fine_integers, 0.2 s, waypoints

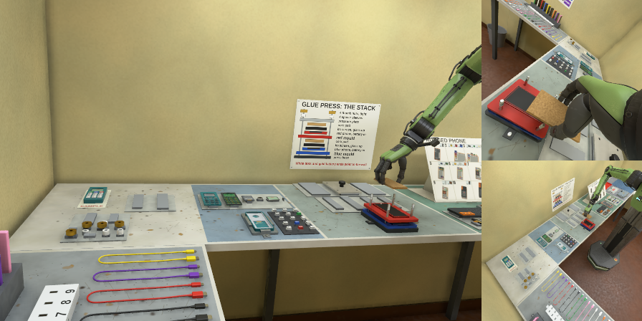R 261 -393 139, 1 1 -100, 96 26 1, 54, tips 15 12 124, 24 81 126, 7 81 126, -10 43 57. Base. Camera 775 914 478, 3 -97 -23, -100 -5 7
26094,-39312,13858,19058,24959,142,5424,1481,1166,12448,2414,8093,12550,675,8086,12569,-1026,4266,5708,0,0,0

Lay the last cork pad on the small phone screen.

26919,-35582,15713,19056,24978,203,3974,1540,1953,12416,2389,7750,12536,653,7626,12441,-1025,4274,5710,0,0,-2
